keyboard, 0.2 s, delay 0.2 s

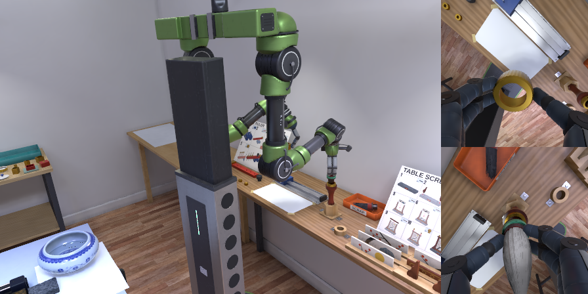R 450 707 1511, 0 100 0, -21 0 -98, 22, tips 0 -20 144, 12 20 146, -12 19 146. L 273 620 1675, -8 100 3, 93 8 -36, 43, tips 0 30 145, 12 -30 146, -12 -30 146. Base. Camera 1735, -3 34 94, 100 9 0

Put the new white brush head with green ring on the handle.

R> f5 w1 x15 L> x15
